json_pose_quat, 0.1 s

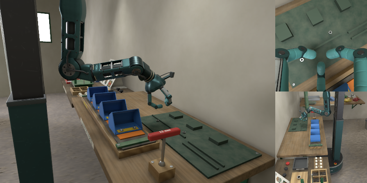R 428 -141 970, 40 -32 -86, -82 -54 -19, 25, tips 0 -21 136, 19 11 137, -18 10 137. Base. Camera -74 -758 1242, 47 84 -26, 88 -48 4
{"arm": {"position": [0.428, -0.141, 0.970], "rotation": [0.039, 0.836, -0.480, 0.262], "gripper": 0.025, "thumb": [0.000, -0.021, 0.136], "index": [0.019, 0.011, 0.137], "middle": [-0.018, 0.010, 0.137]}, "base": [0.000, 0.000, 0.000]}

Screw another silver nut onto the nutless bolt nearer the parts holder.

{"arm": {"position": [0.431, -0.102, 0.964], "rotation": [-0.083, 0.784, -0.581, 0.202], "thumb": [0.000, -0.020, 0.136]}}
